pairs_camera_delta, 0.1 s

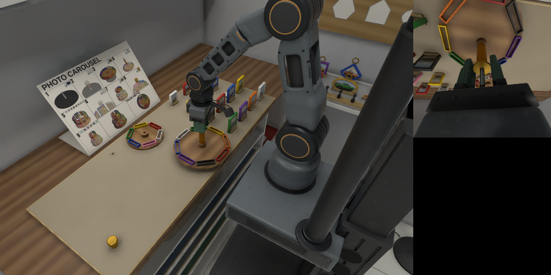R -18 -42 957, -1 73 68, -29 65 -70, 31. Base. Camera 770, -1 -72 -69

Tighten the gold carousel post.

position x=+1 y=+0 z=+0 rotation rx=+0.0 ry=+0.9 rz=+0.8 grip=-4 | base forward=+0 left=+0 turn_left=+0.0
